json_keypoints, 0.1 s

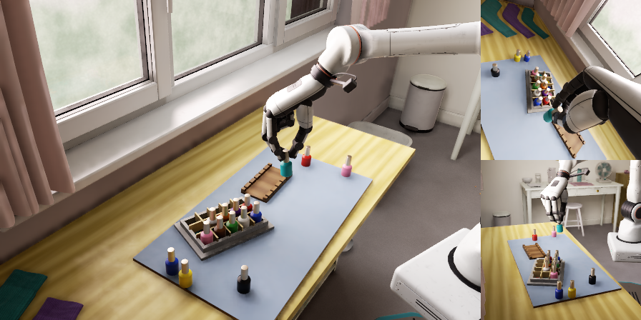R 481 303 220, -8 -2 -100, 57 82 -6, 4, tips 22 53 176, 34 80 178, 9 76 177, -14 60 80, -31 60 72. Camera -210 923 782, 69 -48 -54, -55 -83 3
{"arm": {"points": [491.1, 304.6, 339.3, 474.4, 292.7, 220.4, 488.1, 312.4, 219.0], "thumb": [21.6, 52.8, 176.2], "index": [33.6, 80.2, 178.2], "middle": [8.9, 76.0, 177.4], "ring": [-14.1, 60.2, 79.9], "little": [-31.3, 59.7, 72.3]}}

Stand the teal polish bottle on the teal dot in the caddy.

{"arm": {"points": [504.1, 357.4, 339.5, 487.1, 349.4, 220.5, 499.1, 365.3, 219.4], "thumb": [22.6, 65.1, 172.3], "index": [31.7, 71.7, 175.1], "middle": [8.7, 71.0, 175.4], "ring": [-14.3, 60.5, 79.8], "little": [-30.8, 59.7, 72.2]}}
